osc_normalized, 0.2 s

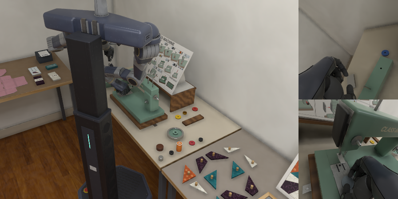R 353 114 845, 27 7 -96, 26 -97 0, 9, tips 18 29 106, 18 62 108, 7 44 74, -10 40 66, -21 39 60. L 502 302 991, 0 0 -100, -94 -34 0, 12, tips 17 -28 106, 18 -66 108, 6 -44 74, -10 -40 66, -22 -39 59. Base. Camera -1010 -775 1879, 74 37 -56, 46 -89 1

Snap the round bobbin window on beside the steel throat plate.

[-0.003, 0.009, 0.003, 0.000, 0.000, 0.000, 0.90, 0.003, -0.004, -0.005, 0.006, -0.038, -0.012, 0.000, 0.000, -0.007, 0.000, 0.001, -0.006, -0.002, 0.000, -0.006, 0.000, 0.000, 0.000, 0.000, 0.000, 0.000, 0.75, 0.000, 0.000, 0.000, 0.000, 0.000, 0.000, 0.000, 0.000, 0.000, 0.000, 0.000, 0.000, 0.000, 0.000, 0.000, 0.000, 0.000, 0.000]
